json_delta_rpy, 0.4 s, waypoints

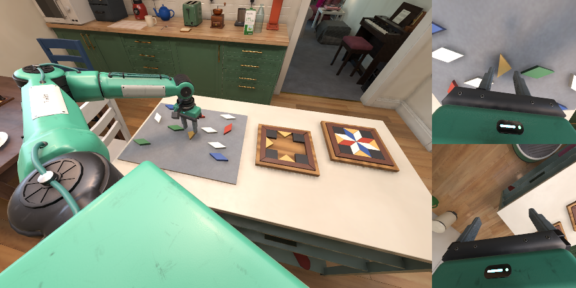R 458 -459 309, 0 0 -100, 0 100 0, 110. L 474 475 56, 0 -1 -100, -17 99 -1, 44. Base. Head 38 49. Camera 115 48 576, 52 40 -76, 61 -79 0

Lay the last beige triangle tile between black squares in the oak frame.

{"right": {"position": {"x": -0.2, "y": -0.4, "z": -0.1}}, "left": {"position": {"x": -1.5, "y": 2.3, "z": -3.4}, "rotation": {"roll": 0.0, "pitch": 0.2, "yaw": 0.8}}, "base": {"forward": 0.0, "left": -0.1, "turn_left": 0.0}, "head": {"pan": -0.1, "tilt": 0.0}}
